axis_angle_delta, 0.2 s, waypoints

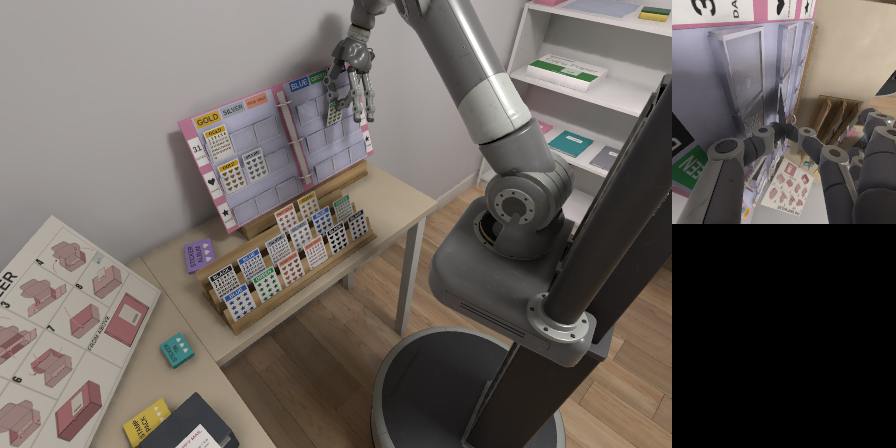R 642 -219 1040, 15 35 -92, -98 16 -10, 0, tips 0 -12 176, 30 106 171, 0 8 178, -30 105 171. Base. Camera 8 639 1558, 44 -58 -68, -81 -59 -3

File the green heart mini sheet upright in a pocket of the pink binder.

position: 0.1 0.0 -0.6; rotation: -0.36 -0.75 -0.55 1.3; thumb: 0.0 0.4 -0.1; index: 0.0 0.0 0.0; middle: 0.0 -0.7 -0.3; ring: 0.0 0.0 0.0
base: 0.0 0.0 0.0
